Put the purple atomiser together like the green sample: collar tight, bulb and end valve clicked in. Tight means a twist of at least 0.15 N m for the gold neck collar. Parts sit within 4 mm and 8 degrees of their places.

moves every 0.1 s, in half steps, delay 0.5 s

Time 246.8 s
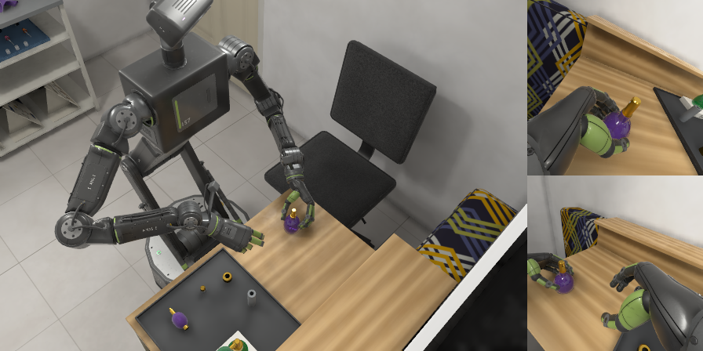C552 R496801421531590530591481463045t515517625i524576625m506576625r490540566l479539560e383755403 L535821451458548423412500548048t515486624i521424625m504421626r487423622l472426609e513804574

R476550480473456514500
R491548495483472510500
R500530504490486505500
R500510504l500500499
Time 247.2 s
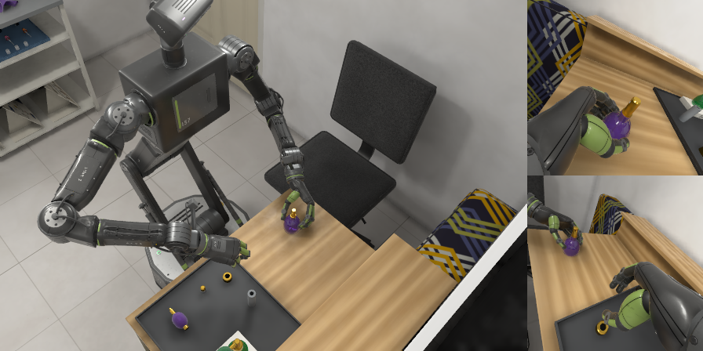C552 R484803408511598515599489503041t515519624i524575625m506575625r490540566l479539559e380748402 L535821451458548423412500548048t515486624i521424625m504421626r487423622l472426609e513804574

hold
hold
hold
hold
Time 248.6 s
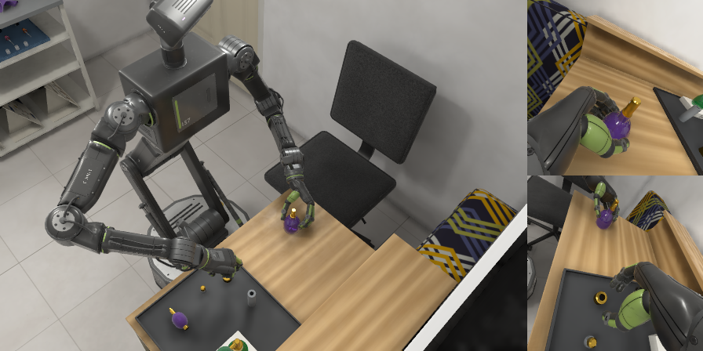C552 R479814404500600500595500532042t515518624i524575625m506575625r490540566l478539559e385751402 L535821451458548423412500548048t515486624i521424625m504421626r487423622l472426609e513804574

R502530504
R500514502
hold
hold
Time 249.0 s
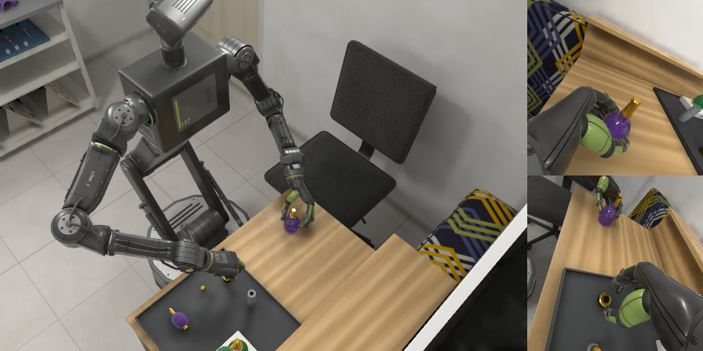C552 R482822405499600500595501532027t516529623i523570625m506570625r490540565l479539559e388755402 L535821451458548423412500548048t515486624i521424625m504421626r487423622l472426609e513804574

R498498502t501505500i500496500m500494500
hold
Rt500505500i500495500m500494500
Rt500504500i500495500
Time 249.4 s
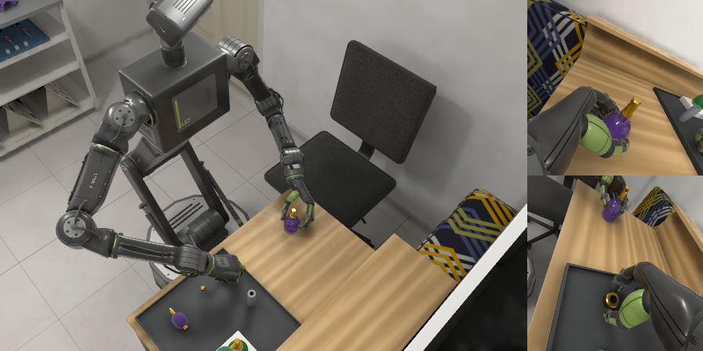C552 R482827405500600500594500533035t514522624i523572625m506572626r490540566l479539560e389757402 L535821451458548423412500548048t515486624i521424625m504421626r487423622l472426609e513804574

Rt500508498i500497499m500495498r500500499l500500499
Rt502518495i499493498m500491496r500500497l501500497
R500494502t502518494m500491496
R500470502t501517495i499492498m500490496r500500497l501501497
R500442502t500515496r500500497l501500497e495472492
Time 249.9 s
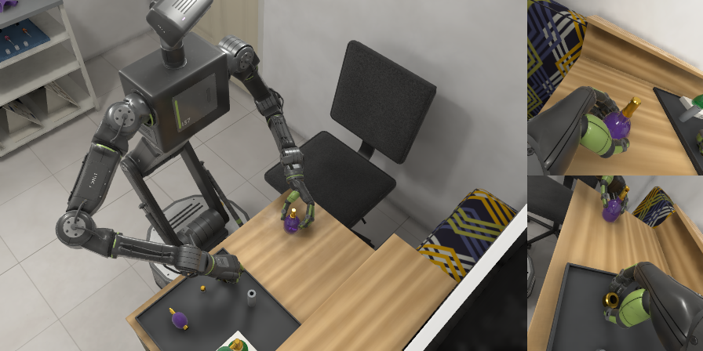C552 R482827405500600500594500533026t515526624i523568625m506566626r490540566l479539560e388757402 L535821451458548423412500548048t515486624i521424625m504421626r487423622l472426609e513804574

R504416504500498500500t500514496i499493498m499491497
R509402511500496502500t500513496r500500497l500500498
R529408528500494502500i499495498l500500498
R550424548500494500500i500495499m500492498r500501497l500500498
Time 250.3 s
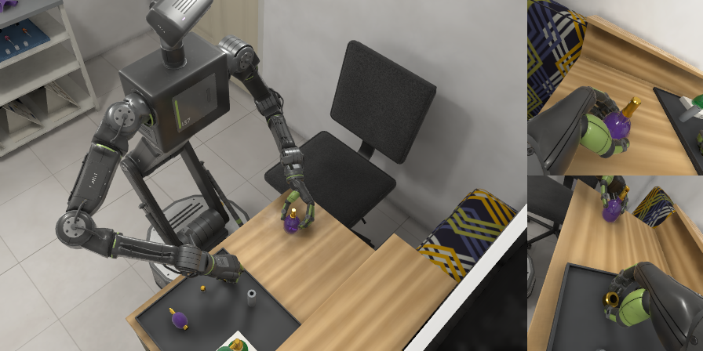C552 R482826406500600500594500533021t516529624i523566625m506566625r490540563l479539557e388756402 L535821451458548423412500548048t515486625i521424625m504421626r487423622l472426609e513804574

R568450564500494500500l500501498
R577470571500494500500m500492497r500501498
R581480575500494500500t500512497r500501498l500501499e590502492
R581480573500494500500t500511498m500492497l500501499
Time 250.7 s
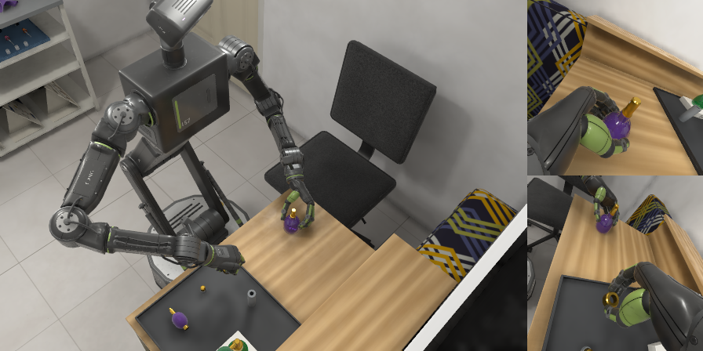C552 R484808407500600500594500535021t516528624i523565625m506565625r490540560l479539554e389750400 L535821451458548423412500548048t515486624i521424625m504421626r487423622l472426609e513804574

R579480573498494500500t500510498i499496499m500493497r499501499
R579482575498494500500r499502499l500501499
R579482575500494498500t500509498i499497499m500495498
R579482573500494498500t499507498i499498499
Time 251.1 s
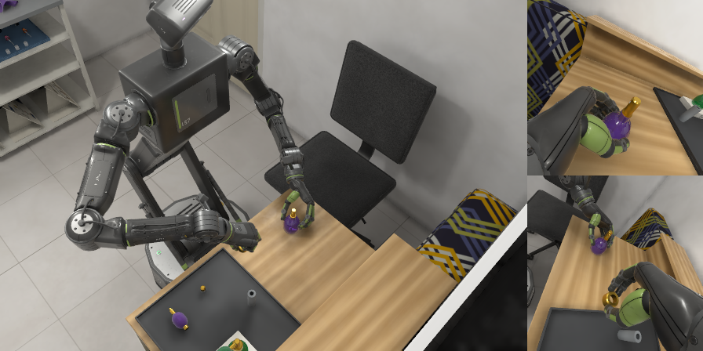C552 R499798421500600500592500540021t516529624i524566625m506565626r490541557l479540552e406750398 L535821451458548423412500548048t515486625i521424625m504421626r487423622l472426609e513804574

R577482571500494498500m500496498
R570488566500494498500i500498500l500500501e585494535
R544510542500496498500t500510497i500497499m500494498e552502525
R518530519t501515496i500494499m500492497e521512514
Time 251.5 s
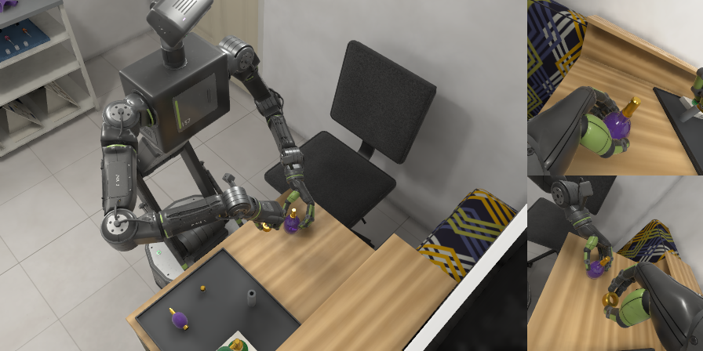C552 R516795437499600500590501544022t515528624i524565625m506565625r490543556l478542551e428751400 L535821451458548423412500548048t515486625i521424625m504421626r487423622l472426609e513804574

R500524504500498500500l501500500
R496506500t501515496m500491497
R498498500500500498500i499494498
R498498500t501513496
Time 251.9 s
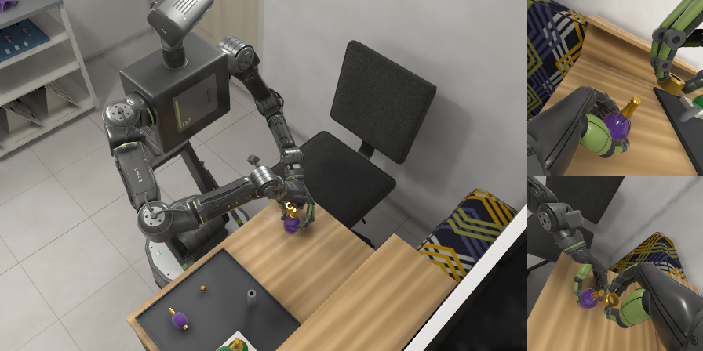C552 R533792451500600500588500548023t515528624i523566625m506566625r490543556l478542551e445750407 L535821451458548423412500548048t515486625i521424625m504421626r487423622l472426609e513804574

R498500500t501512497i499495499m499492497
R496508500506500497500t501511497i499496499
R496518502508500497500
R496524502508500497500m500493498
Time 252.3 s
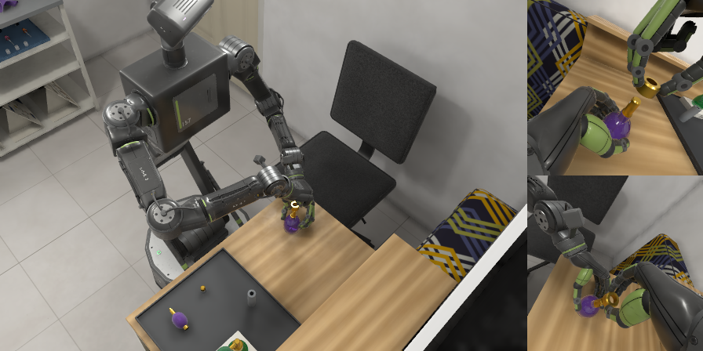C552 R534797452500600500587501549021t515529624i524565625m507566625r490543556l478542551e445752407 L535821451458548423412500548048t515486625i521424625m504421626r487423622l472426609e513804574

R498526502
R498526500
R498526502
R498526502 Lt499480496
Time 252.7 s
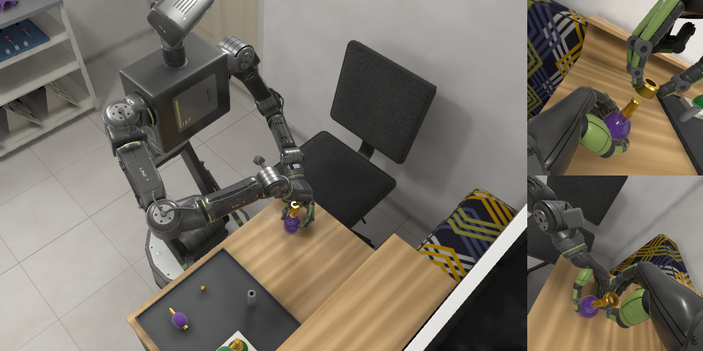C552 R534798452501600502587498549022t515528624i524565625m506565625r490543556l478542551e444754407 L535821451458548423412500548048t515486625i521424625m504421626r487423622l472426609e513804574

R498526500t501510497
R498524500i499496499
R498522500500506500500
R496512500500534500500t500512497e490520503 Lt499478496i500510498
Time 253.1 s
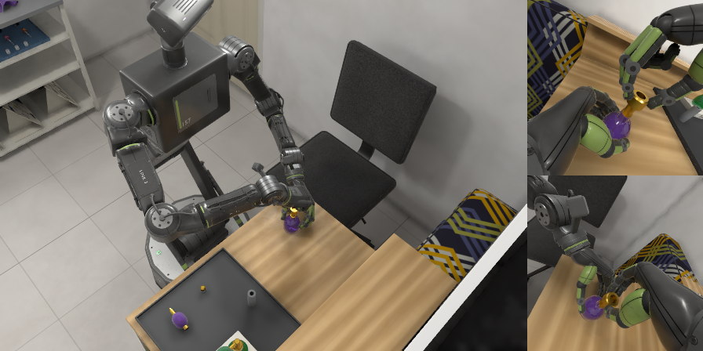C552 R534804453502600505587496549022t515528624i524565625m506565626r490543556l478542551e443758408 L535821451458548423412500548048t515486625i521424625m504421626r487423622l472426609e513804574

R496502500500562500500t500514497i499495499m500493497e488526505
R496502500500578500500t500516496i499494498m500492497
R496502500498590498500t500515496
R498500500498600498500t500513496
